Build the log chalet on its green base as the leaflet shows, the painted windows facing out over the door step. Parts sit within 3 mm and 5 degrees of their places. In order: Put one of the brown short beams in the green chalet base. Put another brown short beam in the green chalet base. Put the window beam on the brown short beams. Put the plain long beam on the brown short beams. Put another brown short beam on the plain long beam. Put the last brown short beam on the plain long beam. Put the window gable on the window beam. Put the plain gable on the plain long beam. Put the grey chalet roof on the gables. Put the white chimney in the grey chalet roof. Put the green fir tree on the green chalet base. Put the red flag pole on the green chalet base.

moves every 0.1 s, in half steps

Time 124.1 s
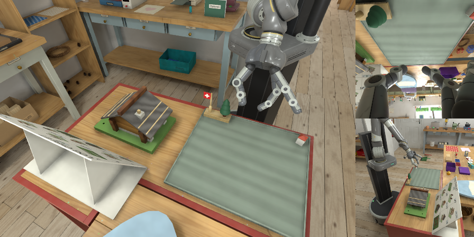C546 R554614371478584449588494453036t500469676i530625657m500528678r470625657e597483466

R543502478498466500500
R532502485498476500500
R519500491498486500500
R513502494500490500500
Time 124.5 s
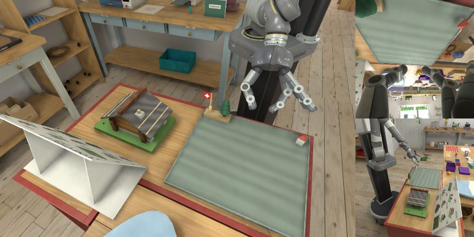C546 R560614368487583446595495468036t500469676i530625657m500528678r470625657e586482468

R509502495500492500500
R509502495500494500500
R512500496500494500500
R510500497500492500500
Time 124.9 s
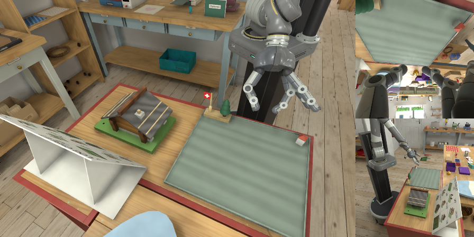C546 R562614367489583446596495473036t500469676i530625657m500528678r470625657e584482468

R510502497500492498500
R510502497498492498500
R512500496498490500500e490500499
R516502496498488500500e513510506
